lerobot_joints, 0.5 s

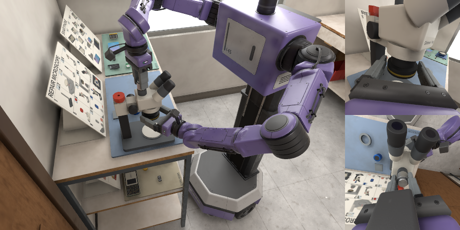R joints 108 24 83 86 -36 -113 -89, 519 -59 1123, 0 0 -100, -12 99 0, 31. L joints 83 33 54 102 103 -45 -3, 496 -53 970, 42 -91 0, -91 -42 0, 82. Torso joints 812. Base. Camera 739 575 1607, -34 -63 -70, -88 48 0
{"right_j1.pos": 108.2, "right_j2.pos": 24.1, "right_j3.pos": 83.4, "right_j4.pos": 85.7, "right_j5.pos": -36.4, "right_j6.pos": -112.6, "right_j7.pos": -89.1, "right_grip.pos": 32, "left_j1.pos": 82.9, "left_j2.pos": 33.1, "left_j3.pos": 54.0, "left_j4.pos": 102.1, "left_j5.pos": 102.9, "left_j6.pos": -44.7, "left_j7.pos": -3.0, "left_grip.pos": 87, "t1.pos": 812.0, "forward.pos": 0.0, "left.pos": 0.0, "turn_left.pos": 0.0}

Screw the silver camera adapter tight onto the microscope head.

{"right_j1.pos": 121.4, "right_j2.pos": 20.7, "right_j3.pos": 66.2, "right_j4.pos": 85.7, "right_j5.pos": -29.2, "right_j6.pos": -98.9, "right_j7.pos": -23.0, "right_grip.pos": 23, "left_j1.pos": 82.8, "left_j2.pos": 33.1, "left_j3.pos": 54.0, "left_j4.pos": 102.0, "left_j5.pos": 103.0, "left_j6.pos": -44.7, "left_j7.pos": -3.1, "left_grip.pos": 87, "t1.pos": 812.1, "forward.pos": 0.0, "left.pos": 0.0, "turn_left.pos": 0.0}
